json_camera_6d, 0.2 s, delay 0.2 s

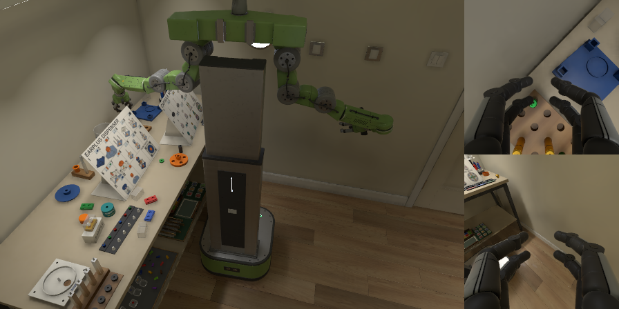R 617 -158 1719, -37 -7 93, 90 -29 33, 40, tips 18 -28 147, 18 28 146, -18 28 146, -18 -28 147. L -677 -292 1972, -19 42 89, 89 -30 33, 28, tips 18 22 147, 18 -22 147, -18 -21 146, -18 22 147. Base. Camera 1150, -1 -77 -64
{"right": {"position": [0.617, -0.158, 1.719], "rotation": [-0.249, -0.953, -0.171, 0.896, -0.294, 0.332], "gripper": 0.040, "thumb": [0.018, -0.028, 0.147], "index": [0.018, 0.028, 0.146], "middle": [-0.018, 0.028, 0.146], "ring": [-0.018, -0.028, 0.147]}, "left": {"position": [-0.677, -0.292, 1.972], "rotation": [-0.406, -0.855, 0.323, 0.895, -0.300, 0.330], "gripper": 0.028, "thumb": [0.018, 0.022, 0.147], "index": [0.018, -0.022, 0.147], "middle": [-0.018, -0.021, 0.146], "ring": [-0.018, 0.022, 0.147]}, "base": [0.000, 0.000, 0.000]}

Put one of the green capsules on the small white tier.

{"right": {"position": [0.616, -0.158, 1.718], "rotation": [-0.250, -0.953, -0.171, 0.896, -0.294, 0.331], "gripper": 0.040, "thumb": [0.018, -0.028, 0.147], "index": [0.018, 0.029, 0.146], "middle": [-0.018, 0.028, 0.146], "ring": [-0.018, -0.028, 0.146]}, "left": {"position": [-0.688, -0.270, 1.963], "rotation": [-0.411, -0.848, 0.334, 0.892, -0.299, 0.338], "gripper": 0.028, "thumb": [0.018, 0.022, 0.147], "index": [0.018, -0.022, 0.146], "middle": [-0.018, -0.022, 0.146], "ring": [-0.018, 0.022, 0.146]}, "base": [0.000, 0.000, 0.000]}
